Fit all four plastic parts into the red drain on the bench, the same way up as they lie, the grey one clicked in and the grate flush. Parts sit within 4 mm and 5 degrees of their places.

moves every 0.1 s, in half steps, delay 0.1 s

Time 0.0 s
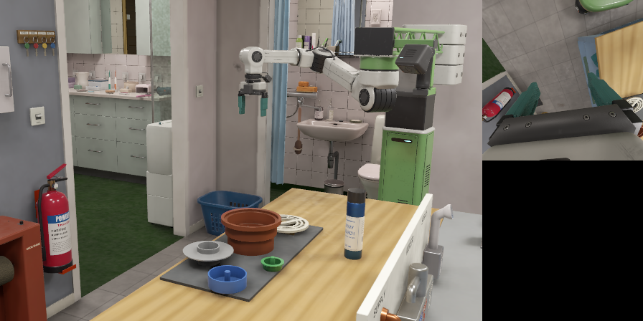C513 R510576786500600500583500444094e584522824

hold
R500500500500486500500
R500500500500464500500
R500500500500438500500
R500500500500414500500
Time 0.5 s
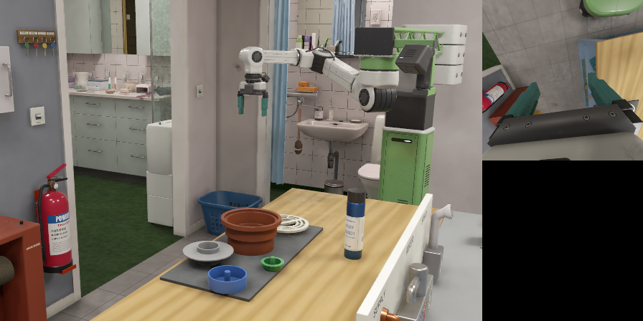C513 R510576786500600500591500459094e584522824

R500498500500398500500
R500498500500390500500
R500500500500386500500
R500500500500386500500
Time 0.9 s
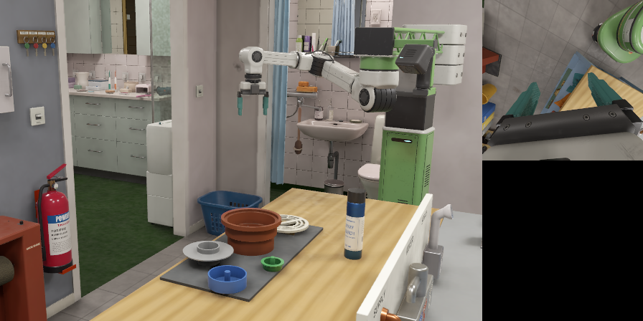C513 R510576786500600500595500531094e583526824

R502500501500386500500
R500500500500386500500
R500500500500394500500
R500500500500410500500
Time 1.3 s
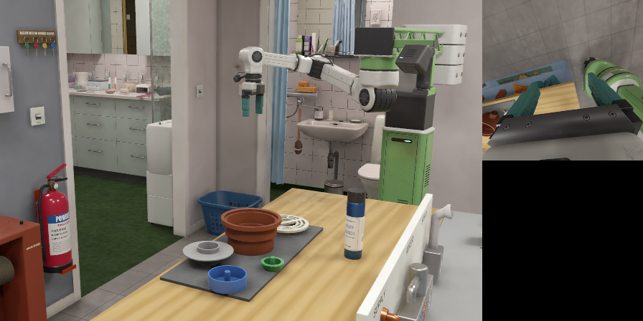C513 R510576786500600500543500590094e582530825

R500498500500432500500
R500498500500452500500
R500500500500472500500
R500500500500488500500
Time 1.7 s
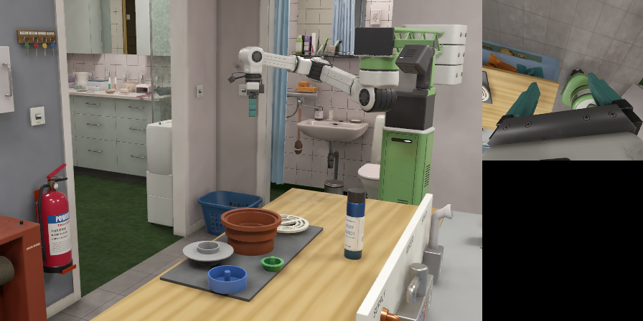C513 R510576786500600500497500600094e581532825

hold
hold
hold
B500497501
B501493502
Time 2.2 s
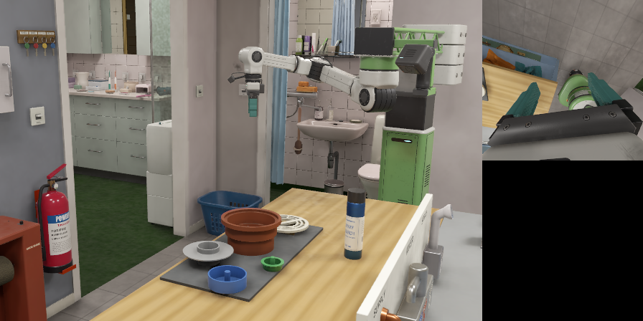C513 R510576786500600500496500600094e581532825

R500500500 B501489503
B501485505
B502480507
B502475508
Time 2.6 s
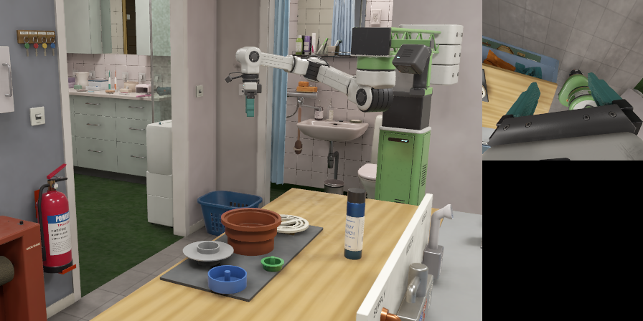C513 R507576787500600500495500600094e577532827

B503471509
B503468510
B503464511
B504460512
